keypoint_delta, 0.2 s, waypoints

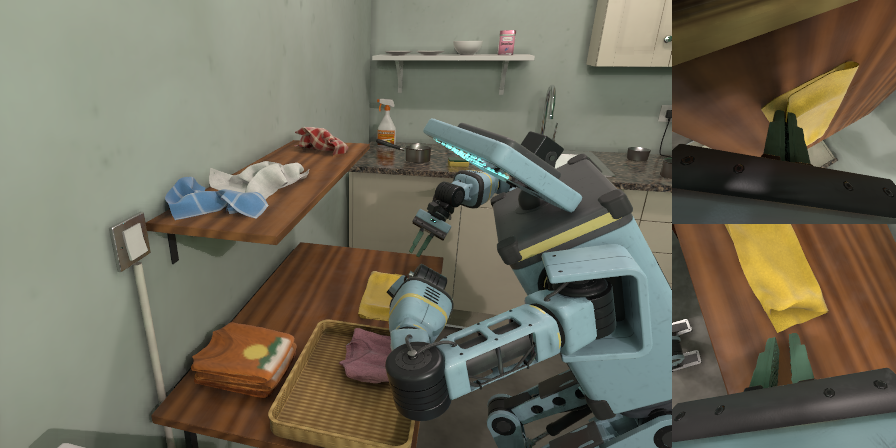R 242 613 1306, -53 77 -36, -83 -39 39, 14. L 161 665 1050, -18 74 64, -69 -56 45, 3. Base. Camera 1491, 0 37 93, 100 1 0

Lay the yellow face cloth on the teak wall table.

R500500500500500500500500500 L500499500490492506510508494 B500500500
